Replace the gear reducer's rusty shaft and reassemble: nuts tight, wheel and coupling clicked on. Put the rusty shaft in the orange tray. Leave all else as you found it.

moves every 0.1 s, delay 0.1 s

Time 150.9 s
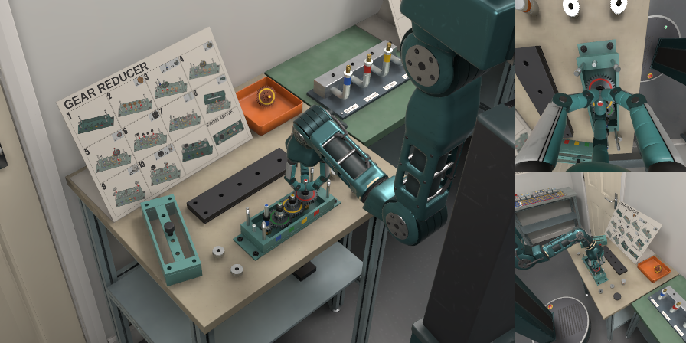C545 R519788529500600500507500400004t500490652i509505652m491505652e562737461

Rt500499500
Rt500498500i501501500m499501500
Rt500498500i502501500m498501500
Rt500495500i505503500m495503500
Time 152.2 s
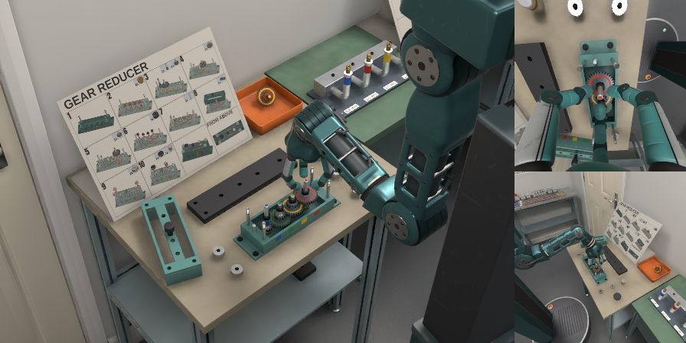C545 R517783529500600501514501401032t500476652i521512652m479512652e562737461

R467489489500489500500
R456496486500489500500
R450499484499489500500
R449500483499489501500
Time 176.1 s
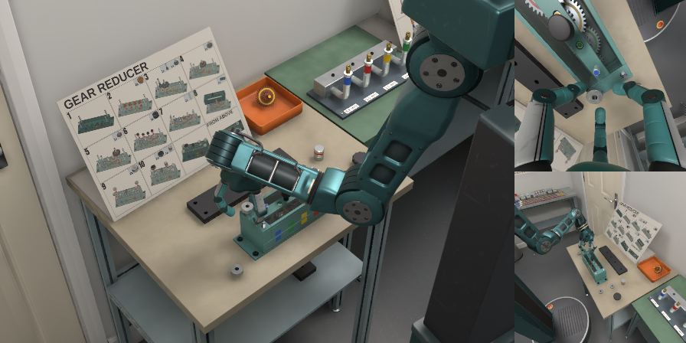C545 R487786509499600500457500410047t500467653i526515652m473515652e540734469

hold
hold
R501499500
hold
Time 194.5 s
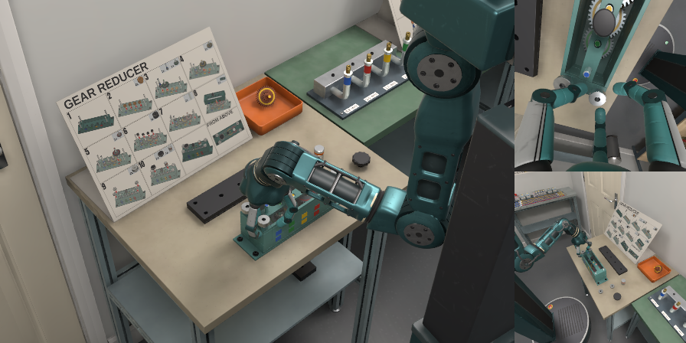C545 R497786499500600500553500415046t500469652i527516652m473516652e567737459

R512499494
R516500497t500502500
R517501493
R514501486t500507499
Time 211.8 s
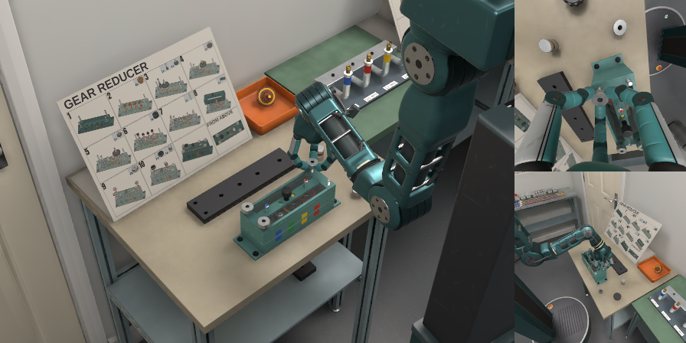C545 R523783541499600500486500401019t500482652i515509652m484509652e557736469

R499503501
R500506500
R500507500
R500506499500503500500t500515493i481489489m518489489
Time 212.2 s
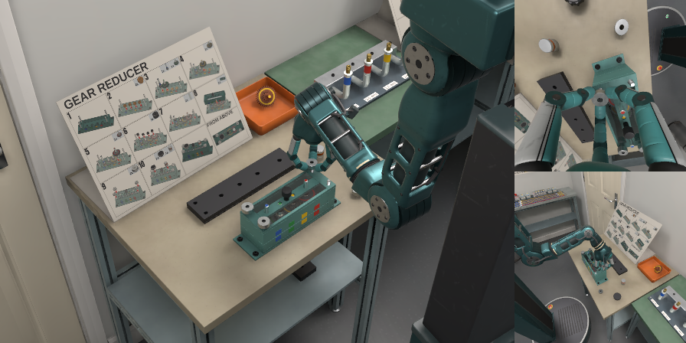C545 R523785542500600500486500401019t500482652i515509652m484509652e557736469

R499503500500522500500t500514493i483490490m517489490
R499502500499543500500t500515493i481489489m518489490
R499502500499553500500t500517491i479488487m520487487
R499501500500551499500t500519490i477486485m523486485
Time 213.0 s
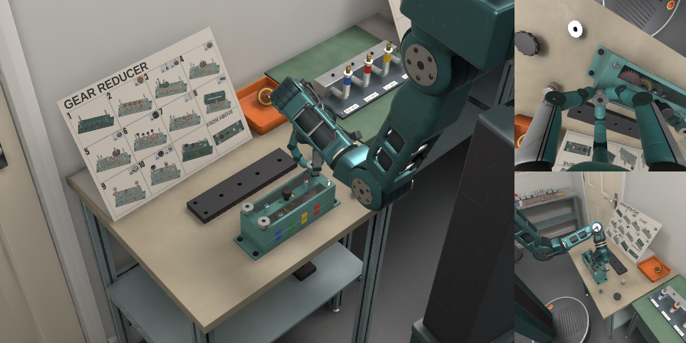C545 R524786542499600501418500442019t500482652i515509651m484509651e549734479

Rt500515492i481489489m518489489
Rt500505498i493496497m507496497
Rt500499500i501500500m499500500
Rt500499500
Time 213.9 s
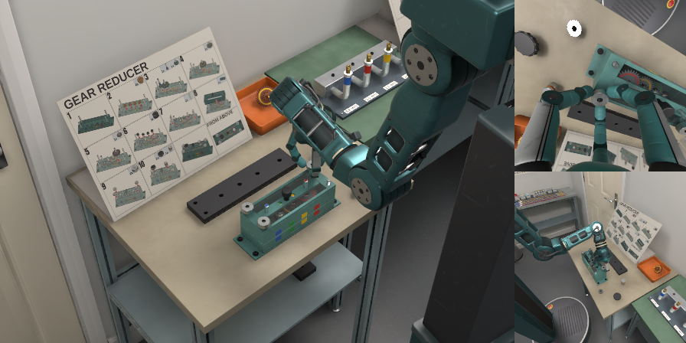C545 R523786542499600500418500442028t500478652i519511652m481511652e549734479

Rt500499500i502501500
R500499500t500497500i503502500m498501500
R500494500500499500500t500491500i508505500m492504500
R500489500500497500500t500486500i512507500m488507500
R499491499500496500500t500483500i515509500m485509500
R499495498500494499500t500483500i516509500m484509500
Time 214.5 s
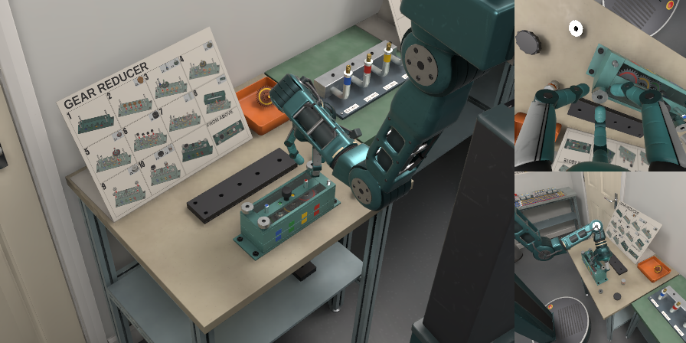C545 R523783542499600500420500440049t500466652i528516652m472516652e549734478

R499498497500493499500t500487500i512507500m487507500
R498500497500493500500
R498500497500492501500
R498500497500492500500
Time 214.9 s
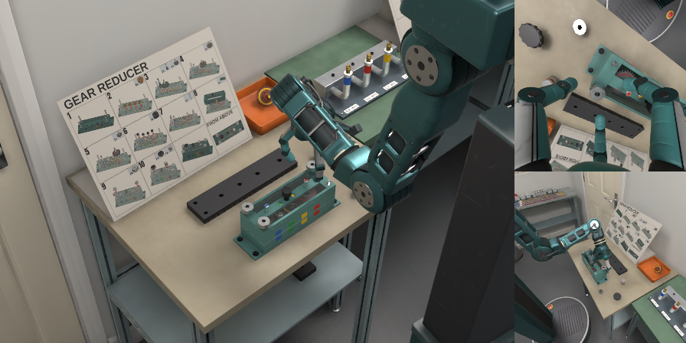C545 R522782540500600500427500432080t500451652i542524652m458524652e550735476

R498500496500492500500
R498500495500492500500
R497500495500492500500
R497500496500493500500
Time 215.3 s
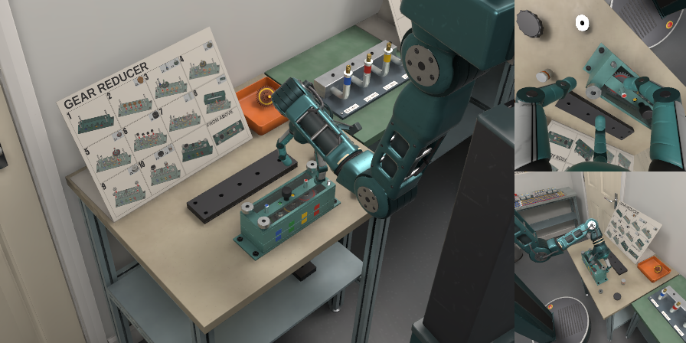C545 R522782539500600500436500423082t500451652i542524652m457525652e551735474

R498500496500492500500
R498501497500492500500
R499504498500493500500
R499507498500494500500
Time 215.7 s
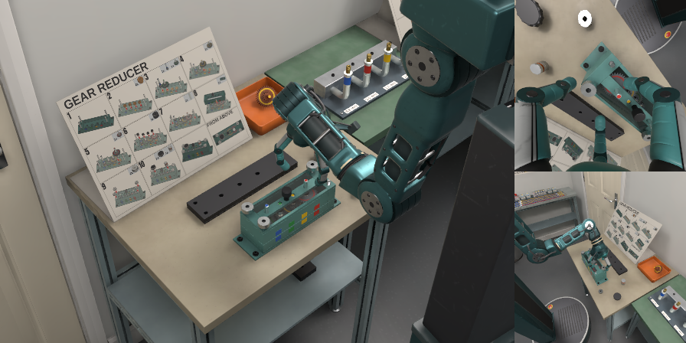C545 R521782537500600500444500417082t500451652i542524652m457525652e552736472

R499509499500495501500
R500509499
R501505500500499500500
R500502500
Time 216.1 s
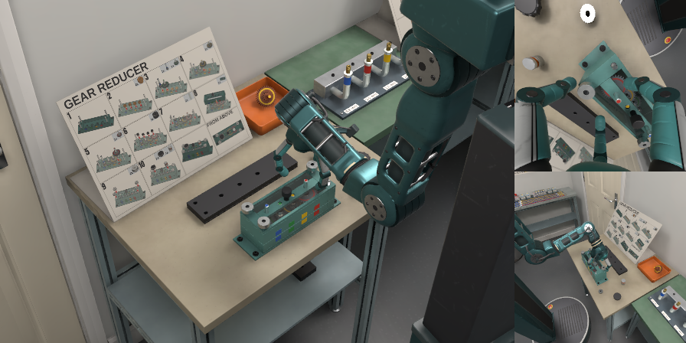C545 R520786536500600500450500413082t500451652i542524652m457525652e554736471

R500500500
hold
hold
hold
R497499496
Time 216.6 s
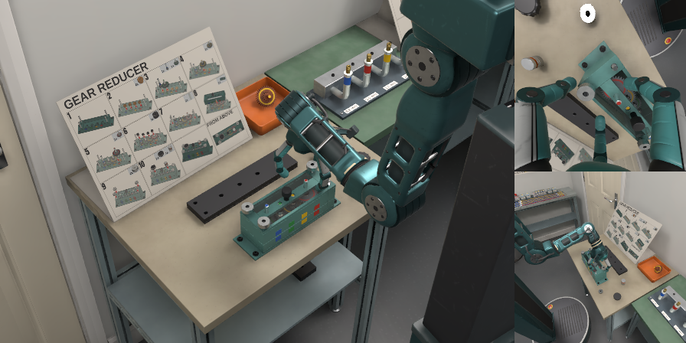C545 R521786536500600500451500413082t500451652i542524652m457525652e554736471

R496498491
R501498487
R506499485
R502500482t500505500
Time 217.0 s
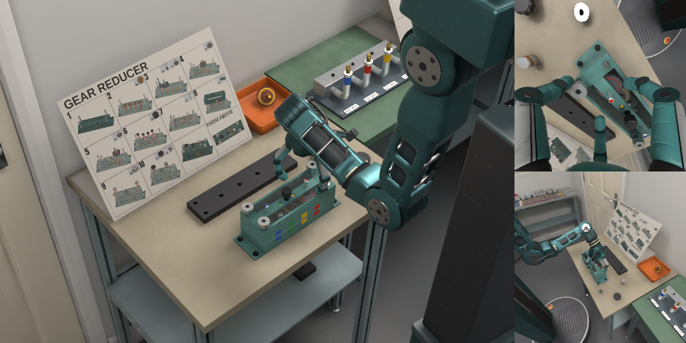C545 R520786533500600501451500413085t500446652i542524652m457525652e555736469

R494500482t500507500
R485500489t500508500m500500501
R478500498t500509500
R478500510t500506499
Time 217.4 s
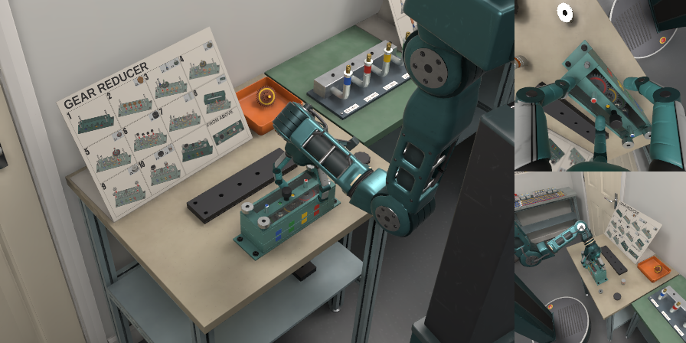C545 R519786526501600500449500414082t500450653i542524652m457525652e557737466

R482500519t500502500
R495501521t500496500
R508501517t500494501
R516500509t500492501
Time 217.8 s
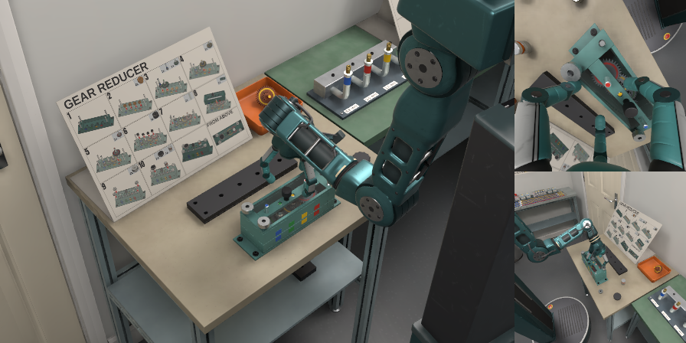C545 R514786534500600500451500413077t500458652i542524652m457525653e552736471

R521500499t500491501
R519501490t500494500
R514501484
R504501482
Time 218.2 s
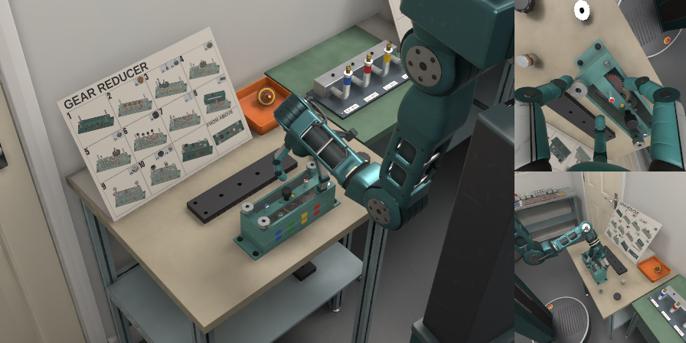C545 R521786532500600501451500413086t500445652i542524652m457525653e556736467

R494501483t500505500
R485500489t500506500
R479500497t500509500
R477500509t500509500
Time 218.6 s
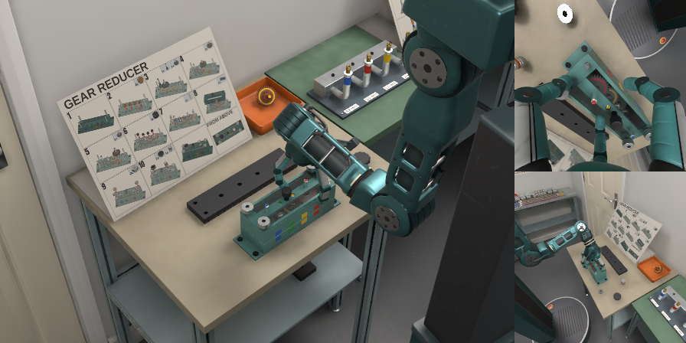C545 R519786526501600500448500414083t500449652i542524652m457525653e556736467

R479499520t500505500
R492501522t500497501
R506502519t500494501
R516501510t500492501
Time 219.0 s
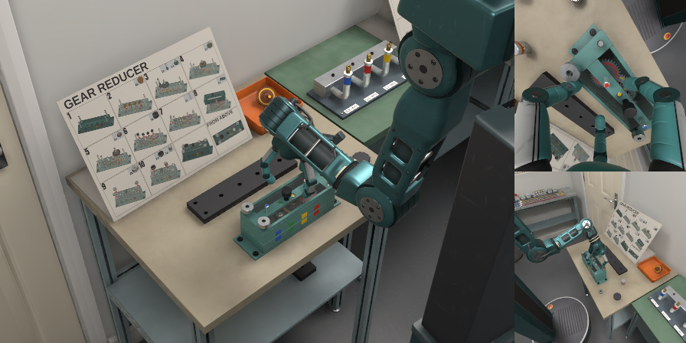C545 R513786534500600500451500413077t500458652i542524652m457525653e552736471

R521500500t500491501
R521500490t500493500
R515501483t500499500
R503501481
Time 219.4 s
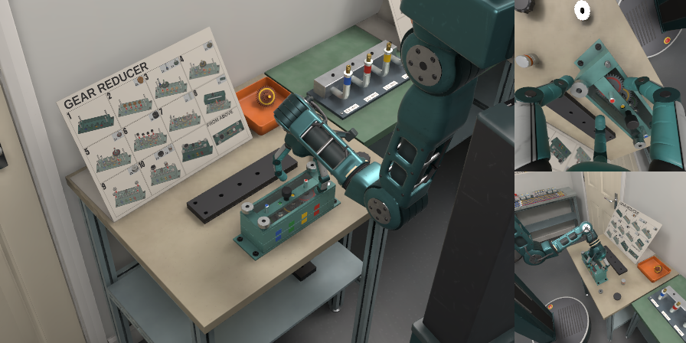C545 R521786533500600500451500413085t500445653i542524652m457525653e555736469

R493500483t500504500
R485501490t500506500
R479500498t500508499
R477499510t500508499
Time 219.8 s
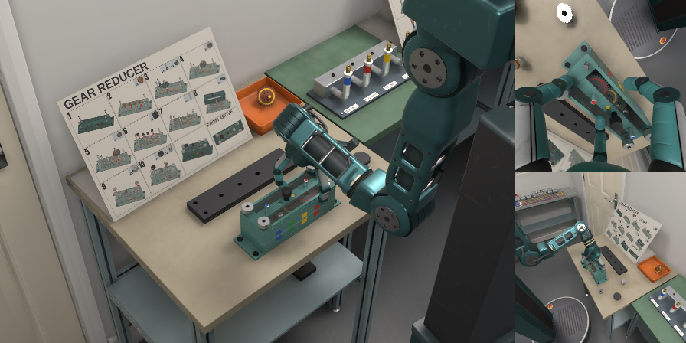C545 R519787526501600500449500414083t500449653i542524652m457525653e556736466

R479499520t500505499
R493501522t500497501
R506502519t500494501
R516501511t500491502
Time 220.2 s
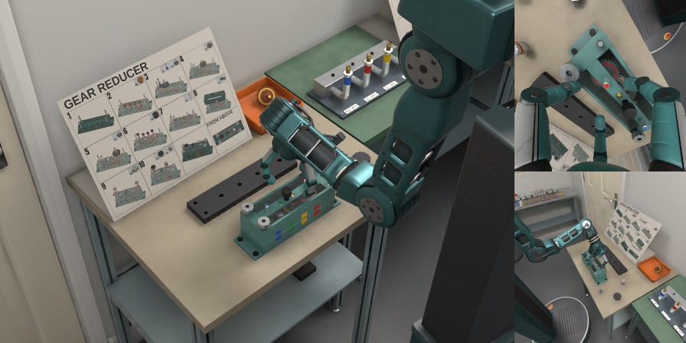C545 R513787534500600500451500413077t500458651i542524652m457525653e552736471

R522500501t500490501
R521500491t500492501
R514501484
R502501482t500502500
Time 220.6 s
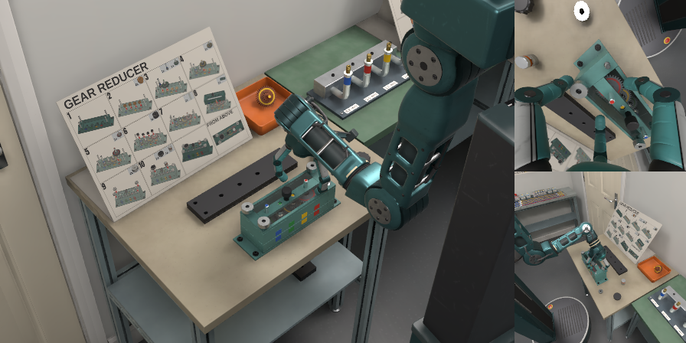C545 R521787532499600500451500413085t500445653i542524652m457525653e556736467

R493500483t500504500
R485500490t500506500
R479500499t500508500
R478500510t500508499
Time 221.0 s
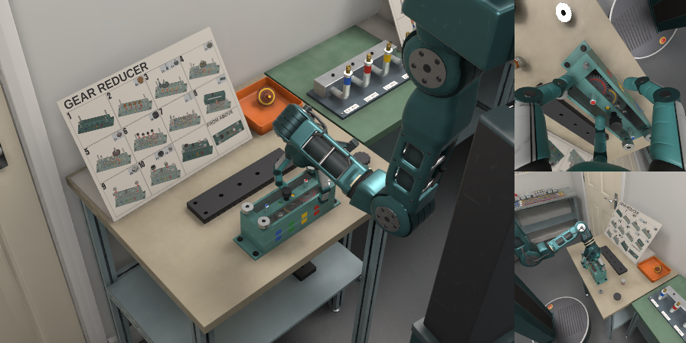C545 R519787526501600500449500414083t500449653i542524652m457525653e556736466

R479499520
R492500523
R506501520t500493501
R516501511t500492501
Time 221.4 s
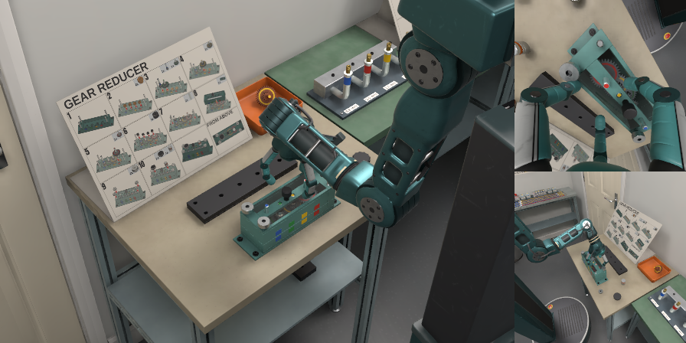C545 R513787534500600500450500413077t500458651i542524652m457525653e552736471

R521500502t500490501
R519499502t500493501
R512499505
R504499505t500501500
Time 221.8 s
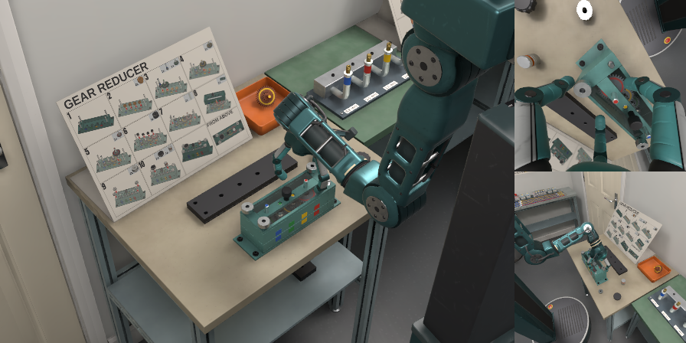C545 R521786536499600500451500413084t500447653i542524652m457525653e554736470

R500500503t500503500
hold
hold
hold
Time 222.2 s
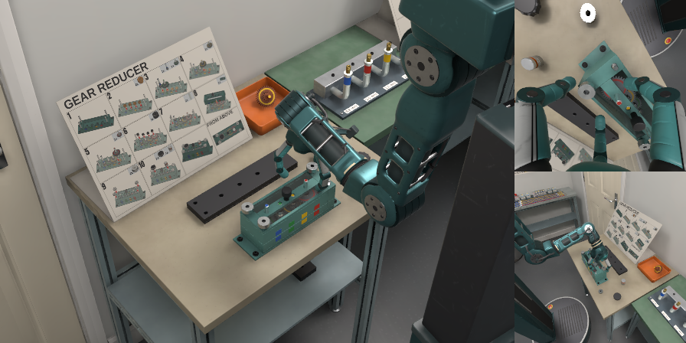C545 R521786537500600500451500413082t500450653i542524652m457525653e554736471

hold
hold
hold
hold
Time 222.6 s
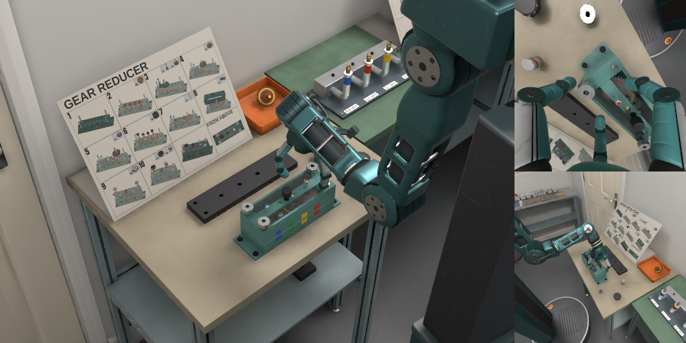C545 R521786537500600500450500413082t500450653i542524652m457525653e554736471

hold
R500496500500498500500t500506500i495497501m505497500
R500492500500495500500t500511500i490494501m510494500
R501494501500491500500t500512500i490494500m511494500
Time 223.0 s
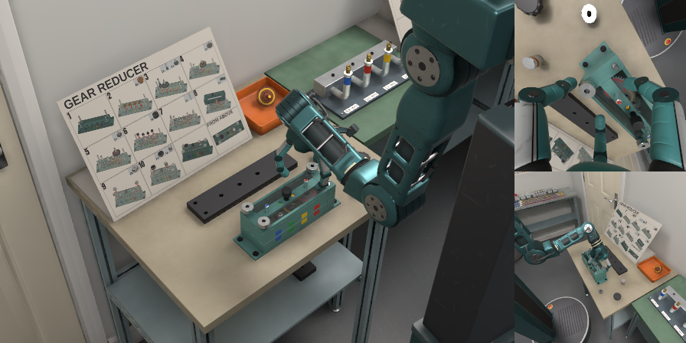C545 R520785537500600500453500412077t500453653i540523653m459523653e554736471

R501498502500488500500t500513500i489494500m511494500
R501500502500487500500t500499499i489493499m511494499
R501500502500487500500i489494500m511494500
R501500503500488500500t500507498i495497498m505497498
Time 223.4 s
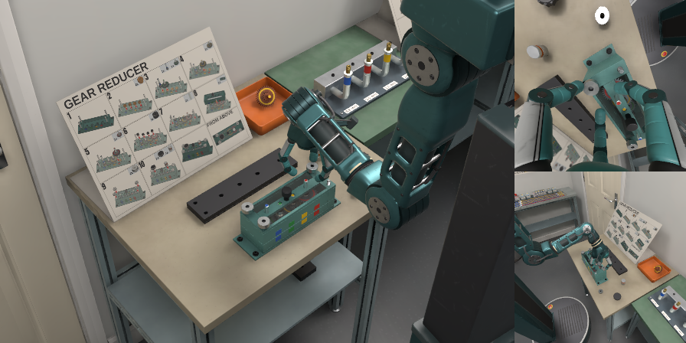C545 R521784538500600500471500404049t500460652i525514653m474515653e556736469

R502500504500488500500t500513498i496498497m505497497
R503500504500487500500t500513498i496498497m505497497
R503500504500487500500t500499501i499499501m501499501
R503500504500488500500t500500502
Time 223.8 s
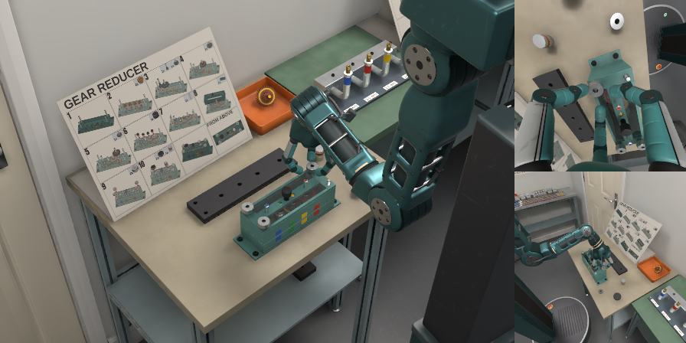C545 R522784539500600500490500400034t500472651i520512650m480512650e557736468

R503500504500488501500t500501501i501500502
R502500504500487501500t500504500i500500501m500500501
R501500503500487500500t500505500
R501501502501488500500t500506498i492496497m508496497
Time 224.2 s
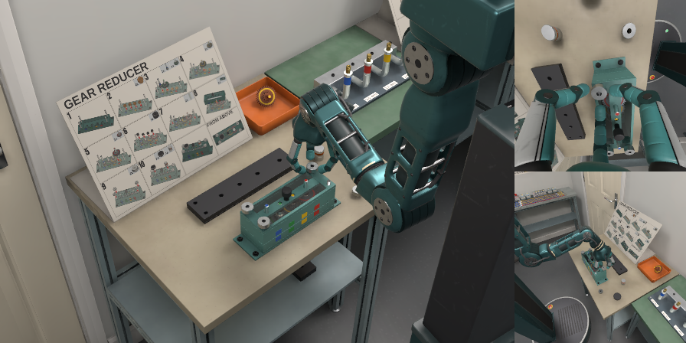C545 R523784541500600500510500400034t500473652i521512652m479512652e558737468

R501503502501489500500t500514495i482489491m518489491
R501506501500491500500t500501500i498499500m502499500
R500507501500493500500t500496502i506504503m493504503
R500508501t500497502i502501502m498501502
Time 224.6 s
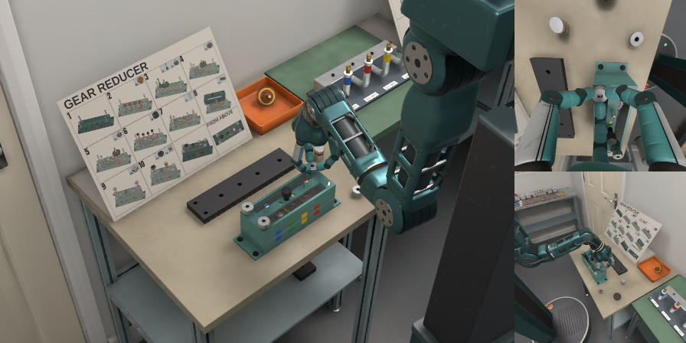C545 R523785541500600501524501403024t500478651i517510651m484509651e559737467

Rt500503499i495497498m504498498
Rt500505498i492496497m508496497
Rt500505498i492495496m508496497
Rt500504499i491495496m508495497
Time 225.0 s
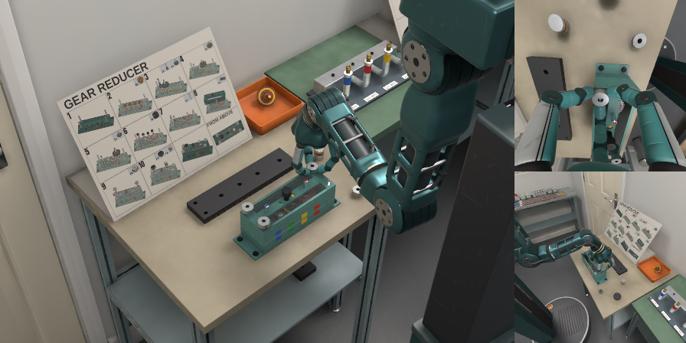C545 R523787542500600500524500403022t500480651i517510651m484509651e559737467

Rt500505498i491495496m509495496
R500499501500503500500t500506497i490494495m510494495
R500500501499521500500t500507497i489493494
R500500500499541500500t500507497i488493494m512493494
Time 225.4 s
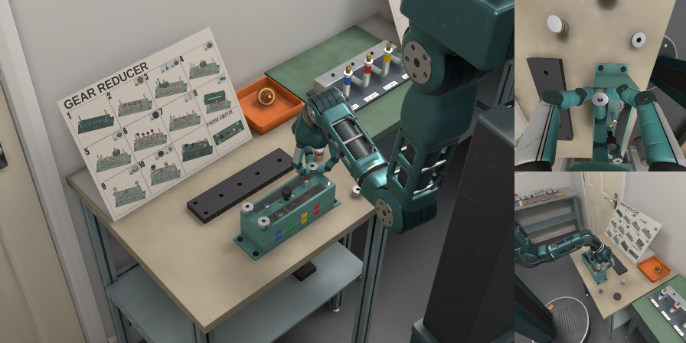C545 R523787542500600499511499401021t500481650i517510651m485509651e558737467

R500499500500550500500t500508497i487492493m513492493
R500499500501552500500t500509496m514492492
R500499500500552500500t500510496i486492493m515491492
R500499500499552500500t500511495i485491491m516491491
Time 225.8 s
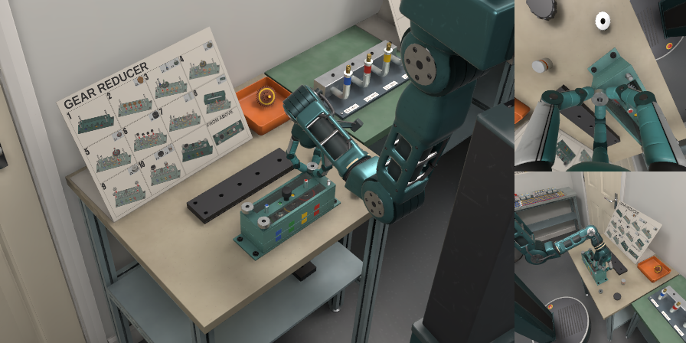C545 R523787542499600500439500421020t500481651i516509651m485509651e552735474

R500499500499551499500t500512495i484490491m517490490
R500499500500548499500t500509496i487492493m513492493
R500499500500530499500t500503499i495497498m505497498
Rt500499500i501500500m499500500
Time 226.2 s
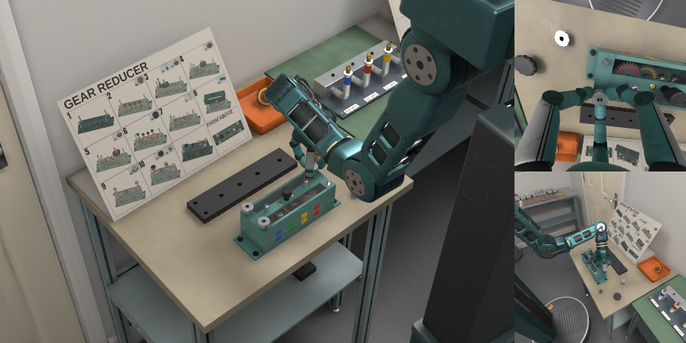C545 R523787542500600501403500474021t500480651i517510651m485509651e545732484

Rt500499500m499501500
Rt500498500i501501500m498501500
Rt500498500i502501500
Rt500497500i503502500m498501500
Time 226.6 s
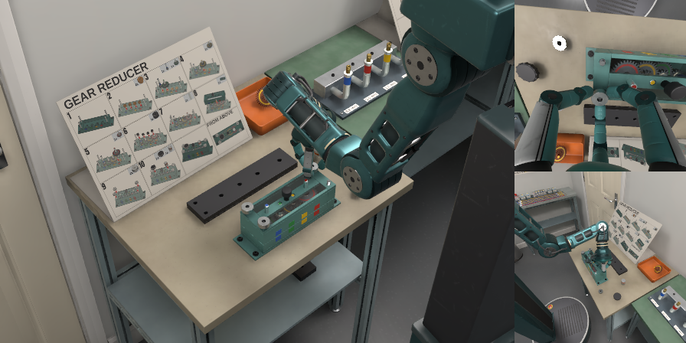C545 R523787542500600500403500475026t500478651i518510651m482510652e545732484

Rt500498500
Ri502501500m497502500
Rt500498500i503502500m496502500
R500500500500497501500t500498501i503502501m496502501
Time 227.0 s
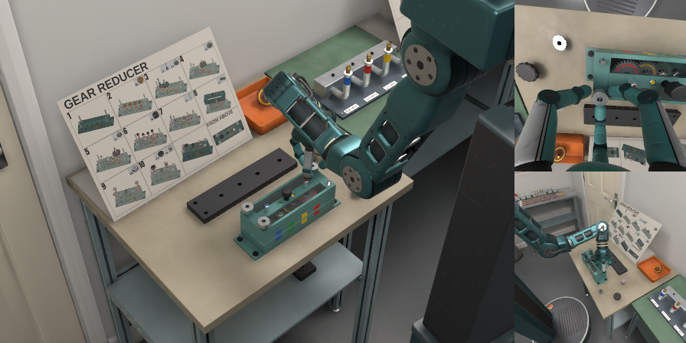C545 R523787542500600500403500475032t500475651i521512651m479512652e545732484

R500500500500479501500t500498501
R500500499500459500500
R500500499500450500500
R501500499501449500500t500502500i498499500m502499500
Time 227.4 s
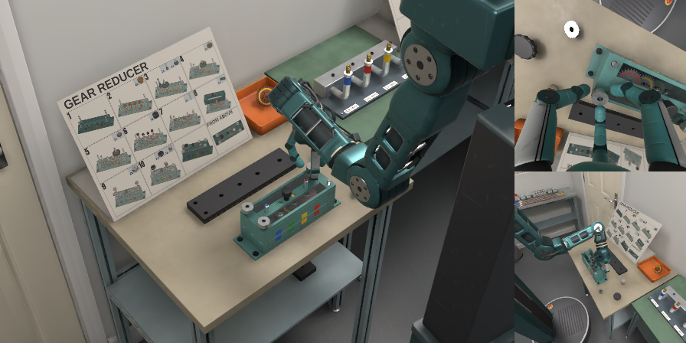C545 R523787542500600499428499430037t500473652i523513652m477513652e550735477

R501500499501449500500t500508500i493496500m507496500
R500500500501448500500t500502500i498499499m503499499
R500500500500448501500t500508497i489494495m511493495
R500500500500456501500t500499500i497498500m503498500
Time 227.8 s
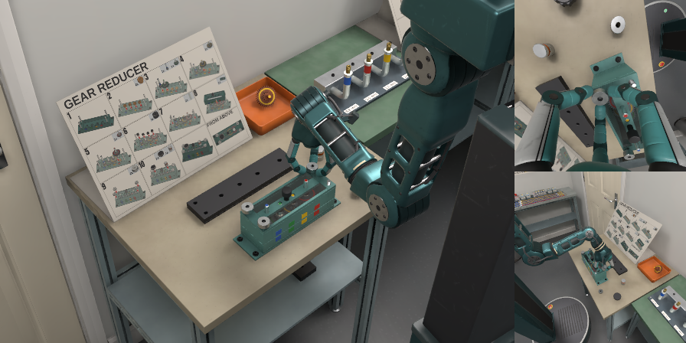C545 R523787542500600499499499400025t500479652i518510651m483510651e557736469

R500500500501492500500
R500500500501531500500t500504499i496497498m504498498
R500501500500549500500t500513494i485492491m515491491
R500500501500551500500t500520490i477487484m523487484
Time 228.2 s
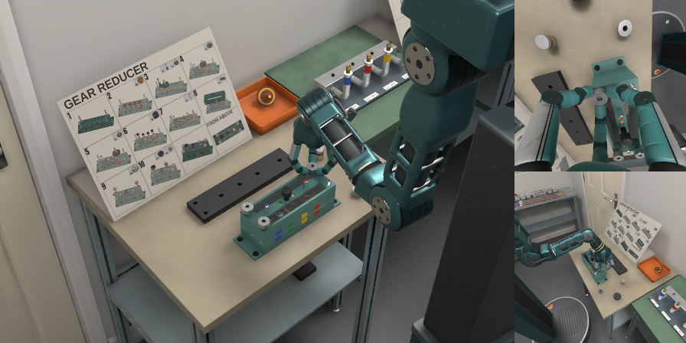C545 R523787541500600500483500401022t500479652i516509651m484509651e557736469

R500500501500552500500i479488486
R500499501500552500500m521488486
R501499501499552499500
R500499501499549499500t500514493i484491491m516491490
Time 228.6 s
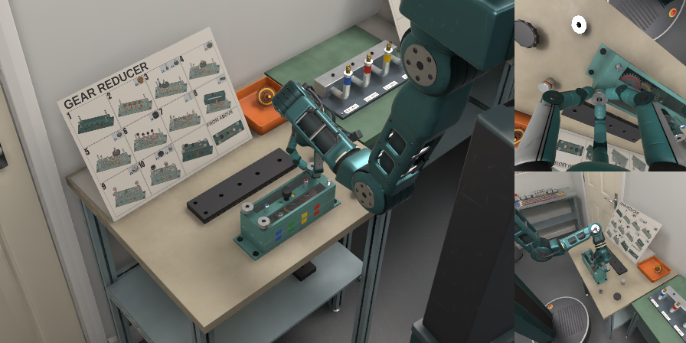C545 R523787542499600500414500450019t500481651i515509650m485508650e548734480

R500499501499531499500t500504498i494497497m506497497
R501499500499512500500t500499500i499500500m499500500
Rt500499500i500500499
Rt500498500i500500499m498501500
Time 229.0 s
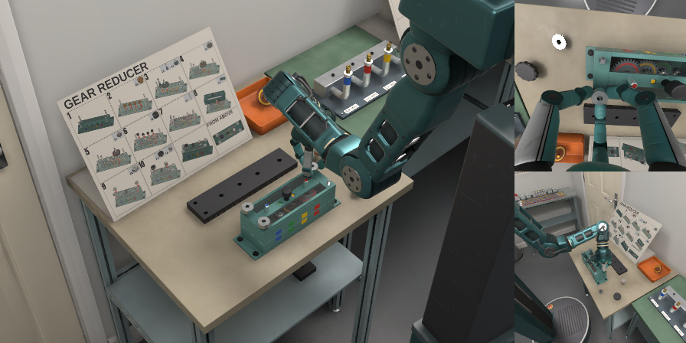C545 R523787542500600500403500475023t500478651i517510651m484509651e545732484

Rt500498500i501501500m499501500
Rt500497500i502501500m498501500
Rt500499500i502501500m499501499
hold
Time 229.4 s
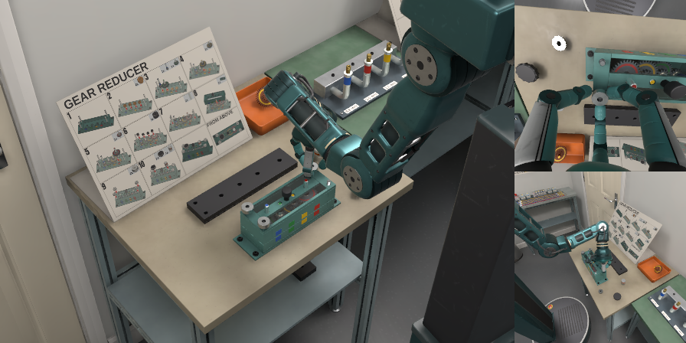C545 R523787542500600500403500476028t500476651i518511650m482511651e545732484

Rt500499501i502501501m497502501
Rt500498501i503502502m496502502
Rt500497501i504502502m496502502
Rt500498500
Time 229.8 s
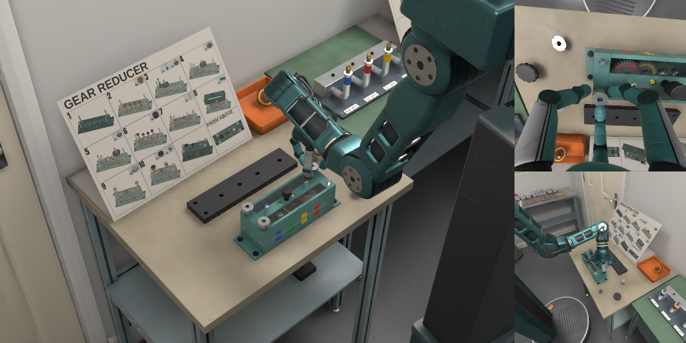C545 R523787542500600500403500475034t500474652i521512652m478513652e545732484

hold
Ri502501500
R500499500500499500500i501500500
R500494499500496500500t500501500
R502488499500492500500
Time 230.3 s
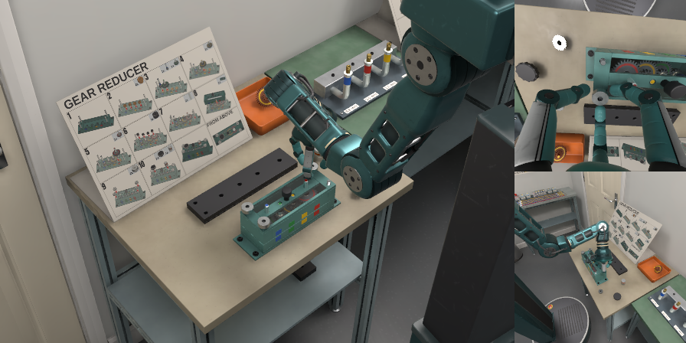C545 R523786542499600500403499474036t500473652i523513652m477513652e545732484

R510487500500488500500
R520490500500485499500
R531495500500484500500
R541501500500484500500
